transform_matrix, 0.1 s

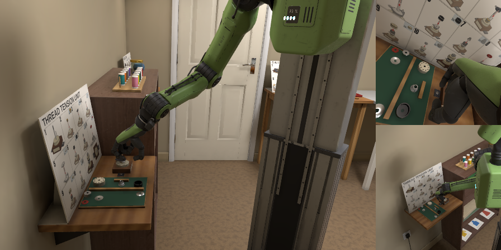R 341 -419 79, -6 3 -100, 55 -83 -6, 16, tips 17 25 107, 17 69 108, 6 43 74, -10 41 66. Base. Camera 848 272 516, -71 -61 -34, -66 75 4
matrix: 0.832 0.551 -0.065 0.341 0.553 -0.832 0.035 -0.419 -0.035 -0.065 -0.997 0.079; gripper: 0.016; thumb: 0.017 0.025 0.107; index: 0.017 0.069 0.108; middle: 0.006 0.043 0.074; ring: -0.010 0.041 0.066
base: 0.000 0.000 0.000

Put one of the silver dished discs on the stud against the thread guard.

matrix: 0.738 0.673 -0.055 0.349 0.675 -0.737 0.035 -0.398 -0.018 -0.063 -0.998 0.070; middle: 0.006 0.044 0.074
